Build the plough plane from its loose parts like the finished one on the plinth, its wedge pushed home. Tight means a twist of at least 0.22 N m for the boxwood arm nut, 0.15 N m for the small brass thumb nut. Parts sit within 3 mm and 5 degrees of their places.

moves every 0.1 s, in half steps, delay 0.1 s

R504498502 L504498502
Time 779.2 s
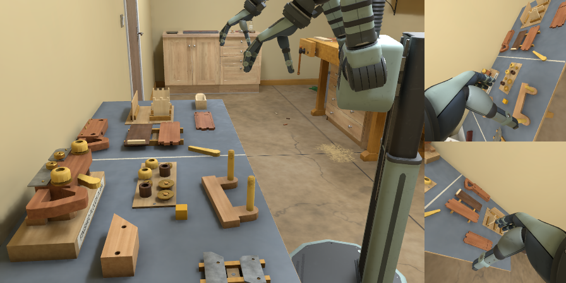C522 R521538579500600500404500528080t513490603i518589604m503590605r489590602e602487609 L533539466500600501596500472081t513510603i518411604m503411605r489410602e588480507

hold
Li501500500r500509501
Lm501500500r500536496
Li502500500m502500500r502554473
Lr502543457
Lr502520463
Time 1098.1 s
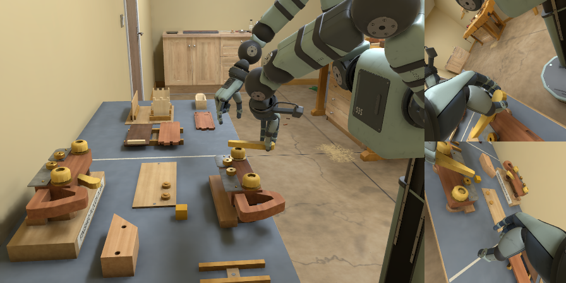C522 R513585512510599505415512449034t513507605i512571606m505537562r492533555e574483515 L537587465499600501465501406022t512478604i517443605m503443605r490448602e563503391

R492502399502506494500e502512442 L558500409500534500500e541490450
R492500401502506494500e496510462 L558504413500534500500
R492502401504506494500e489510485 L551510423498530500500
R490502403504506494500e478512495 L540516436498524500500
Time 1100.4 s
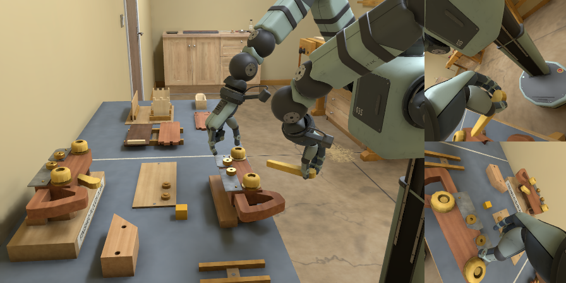C522 R508589465522597510412524459034t513507605i512571606m505537562r492533555e566490501 L555591434500600502432501427022t511477604i518444605m503443605r489447602e576499378

R502514502 L502508502498500500500t502481494
R502524504 L502520502
R502532504502502500500 L500530502498498502500
R504536504 L502536502
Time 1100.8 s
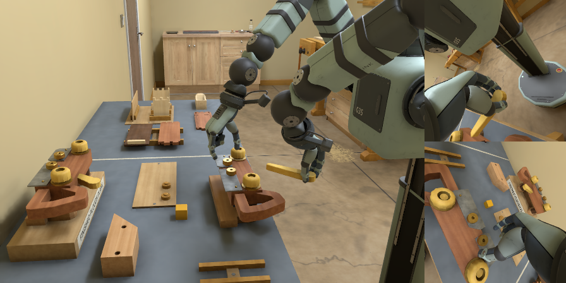C522 R508592465522597510412524459034t513507605i512571606m505537562r492533555e565491500 L555593434500600501432500427021t512477604i518444605m504443605r490447602e574499379

R504532502 L502538502500500500500
R508526502 L502538502
R510520505 L502536502
R512514505 L504526502
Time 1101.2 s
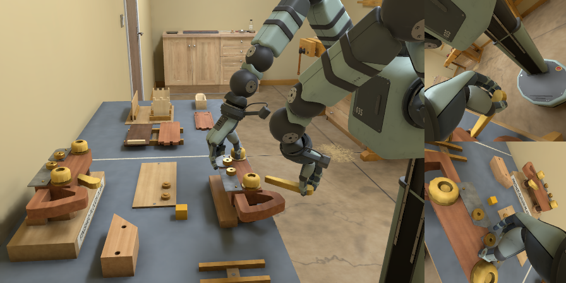C522 R509599465522597511412524460034t513507605i512571606m505537562r492533555e562494498 L555603434500600501432500427021t512477604i518444605m504443605r490448602e569503381

R514508503 L502516502
R514502503
R512500503e493502512
R506502502e485504517
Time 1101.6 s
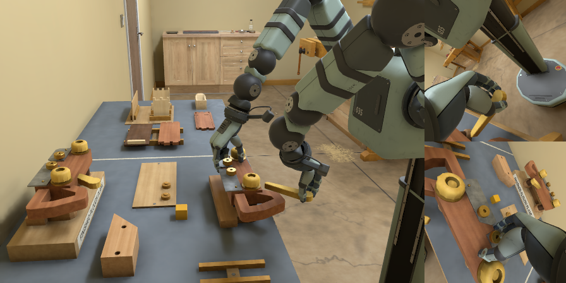C522 R511601466522597511412524460034t513507605i512571606m505537562r492533555e561494498 L555606434500600501432500426021t512477604i518444605m504443605r490448602e566505382

R504508502e483508513
R502512502
R502516502
R504520502
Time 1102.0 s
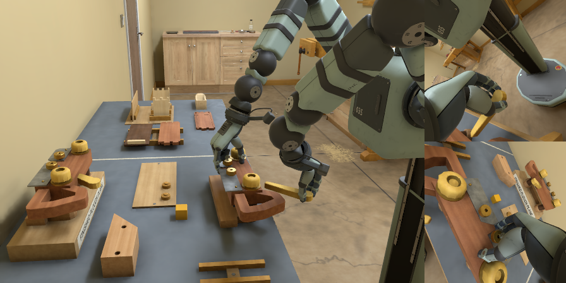C522 R511602465521597510412524460035t513506605i512571606m505536561r492533555e559495500 L555606435500600501432500426021t512477604i518444605m504443605r490448602e566505381

R506522502t500502500
R506522504t500504500m500501502 Lt503481493r500501500
R508522504m500501503
Rt500506500
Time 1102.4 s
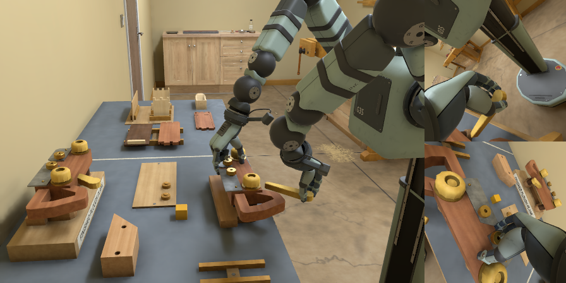C522 R511602465522597510412524460037t512503604i512571606m506536560r492533555e558496500 L555606435499600501432500426021t513477604i518443605m504443605r490447602e566505382

Rt500507500m499501504
Rt500508500
Rt500509500m499501505 Lt501482494i499512496r500502499
hold
Rt500510500m500501506 L498498500
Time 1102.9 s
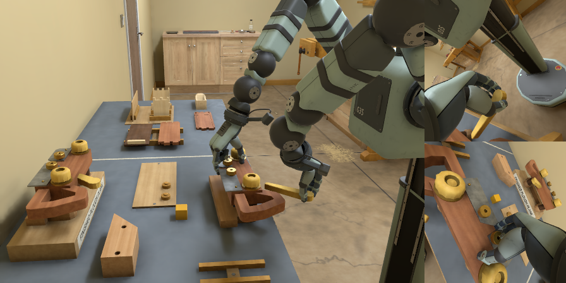C522 R511603465522597510411524460037t513503604i512571606m505536560r492533555e558496500 L555606435500600501432500426021t513477604i518443605m504443605r490448602e566505382

Rt500511500
Rt500512500m500502506
Rm500502507 L500500502
Rt500513500
Rt500513500m500502507 L498500502
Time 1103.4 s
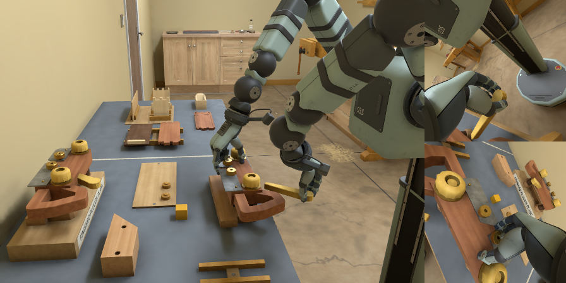C522 R511602465521597510411524460037t513504604i512571606m505536561r492533555e559496500 L555606434499600501432500426021t513477604i518443605m504443605r490448602e566505382

Rt500514500 L494500504
L488500505500502498500
Rt500514500 L484498507502504498500
Rt501514500m499503506 L484498507502504498500
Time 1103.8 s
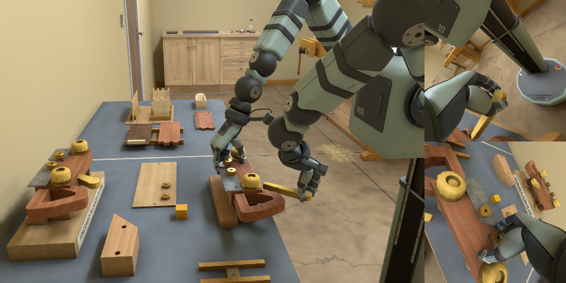C522 R511602465521597510411523460035t512506604i512571606m505536562r492533555e559496500 L554606435500600501432500427021t513477604i518443605m504443605r490448602e565506382

L484500507500502498500
Rt501514499 L484500507500502498500
Rt501514499 L486500507
L488500505
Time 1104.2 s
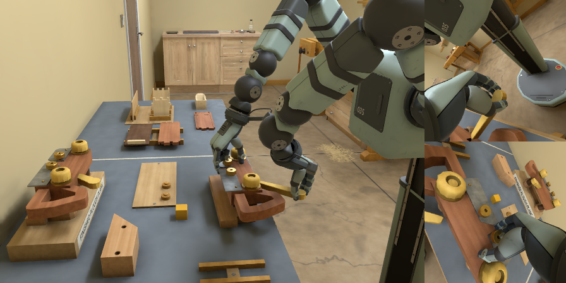C522 R511602465521597510411524460034t512506605i512571606m505536562r492533555e559496500 L551606436501600501431502428021t513477604i518443605m504443605r490448602e563507384

Rt501514499 L490500505
L490500505
L490498507
Rm500502505 Lt499482495i499513496m500507498r500501500
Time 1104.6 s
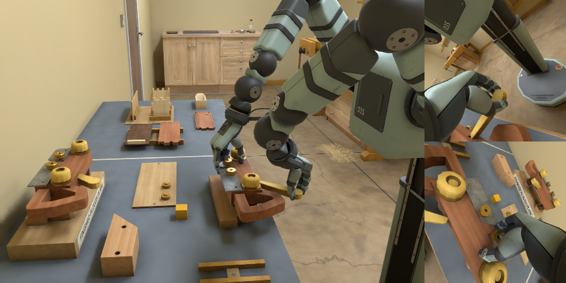C522 R511602465521597511411524460033t513508604i512571606m505536563r492533555e559496500 L549606437502600501430502429021t514477604i518443605m504443605r490448602e562508385

L490500505
Rt501512499
Rm500502504
hold
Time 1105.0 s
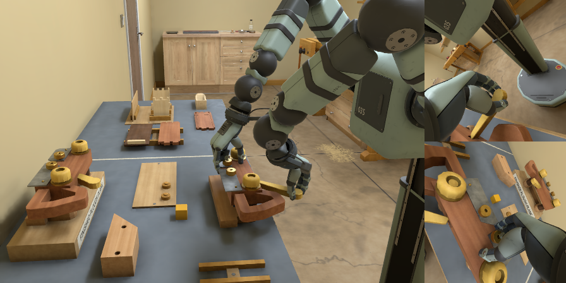C522 R511602465521597511411524460033t512509604i512571606m505537563r492533555e559496500 L549606437502600501430503429021t514477604i518443605m504443605r490448602e562508385

Lt500471488i499520493m500509497r500503499
Rt501511500 Lt502463480i499525489m500512495r500504499
Rm500501504 L488500505t502463480i498526489m500513495
L486500507t502462479i499528488m501514494r500504499
L479498509m501515494r501505498
